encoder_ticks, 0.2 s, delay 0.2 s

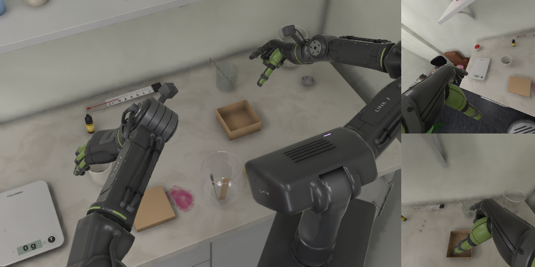R joints 52 129 -79 104 136 -16 28, 303 -635 1092, 58 37 -73, 48 -88 -6, 71, tips 15 -12 123, 16 104 124, 7 44 74, -10 40 66, -21 39 60. L joints 131 9 -91 93 95 -90 84, 422 -60 1275, 0 0 -100, -100 0 0, 96, tips 15 12 123, 21 -106 124, 4 -106 125, -13 -107 122, -28 -104 102. Torso joints 474. Camera 16 501 2148, 25 -61 -75, -93 -37 -1
2638,3515,1144,3234,3597,1869,2366,71,15,-12,123,16,104,124,7,44,74,-10,40,66,-21,39,60,3544,2147,1015,3105,3123,1028,3006,96,15,12,123,21,-106,124,4,-106,125,-13,-107,122,-28,-104,102,474

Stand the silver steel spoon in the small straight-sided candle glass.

2657,3543,1139,3270,3589,1853,2349,71,16,-12,123,16,106,124,7,44,74,-10,40,65,-21,39,59,3544,2147,1015,3105,3123,1028,3006,96,15,12,123,21,-106,124,4,-106,125,-13,-107,122,-28,-104,102,474
